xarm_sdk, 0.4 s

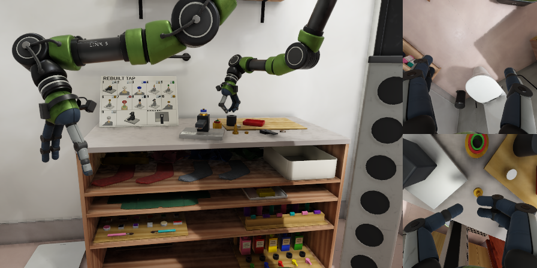R 546 -290 108, -1 -4 -100, -13 -99 4, 22, tips 0 -20 129, 12 19 130, -12 19 130. L 442 593 129, 0 0 -100, -100 0 0, 126, tips 0 75 145, 12 -74 147, -12 -74 147. Base. Camera -142 906 344, 56 -79 -24, -81 -58 1
right.set_servo_cartesian([545.5, -289.8, 107.7, 177.5, 0.4, -7.6])
right.set_gripper_position(149)
right.move_thumb(0.0, -19.9, 129.0)
right.move_index(11.5, 19.5, 130.2)
right.move_middle(-11.5, 19.2, 130.3)
left.set_servo_cartesian([442.4, 592.8, 129.2, 179.9, -0.1, -90.0])
left.set_gripper_position(850)
left.move_thumb(0.0, 75.2, 145.4)
left.move_index(11.5, -74.1, 146.5)
left.move_middle(-11.5, -74.1, 146.5)
base.move(0.0, 0.0, 0.0)

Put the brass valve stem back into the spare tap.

right.set_servo_cartesian([521.7, -314.8, 69.5, 178.9, 0.1, -5.1])
right.set_gripper_position(132)
right.move_thumb(0.0, -19.2, 129.8)
right.move_index(11.5, 18.5, 130.7)
right.move_middle(-11.5, 18.2, 130.7)
left.set_servo_cartesian([442.5, 592.8, 129.1, 179.9, -0.1, -90.0])
base.move(-0.2, 0.1, 0.0)
